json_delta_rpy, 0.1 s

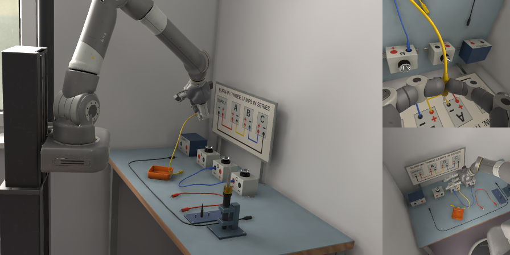R 511 344 1080, 15 55 -82, -37 80 47, 1, tips 0 -15 158, 30 108 170, 0 10 161, -30 96 176. Camera 204 -1486 1487, 15 96 -24, 99 -14 7

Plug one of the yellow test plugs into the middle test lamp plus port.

{"arm": {"position": {"x": 2.2, "y": -5.4, "z": -22.9}, "rotation": {"roll": 0.0, "pitch": 2.0, "yaw": 0.2}, "grip": 0.00}}
